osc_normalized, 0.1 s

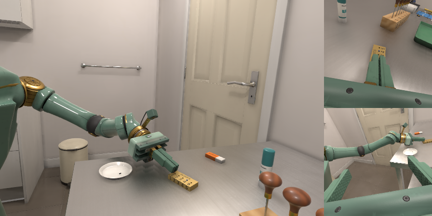R 427 -211 207, 31 93 -18, 94 -33 -5, 110. L 832 92 27, 85 -43 -28, -45 -89 1, 1. Camera 941 -359 269, -30 94 -19, 95 31 4

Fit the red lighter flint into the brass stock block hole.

[0.000, 0.000, 0.000, 0.000, 0.000, 0.000, -1.00, 0.008, -0.008, -0.006, 0.000, 0.000, 0.000, 0.95]
